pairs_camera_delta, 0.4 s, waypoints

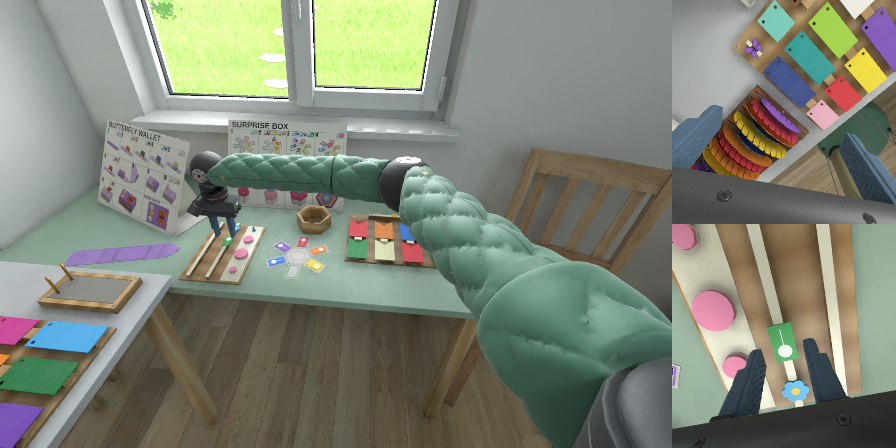R -330 25 913, -1 80 60, -99 -7 8, 36. L -710 198 140, 0 80 60, 90 -25 34, 110. Head -25 37. Camera 625, 1 -80 -60

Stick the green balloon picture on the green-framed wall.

R: position x=+0 y=+17 z=+13 | L: position x=+0 y=+0 z=+0
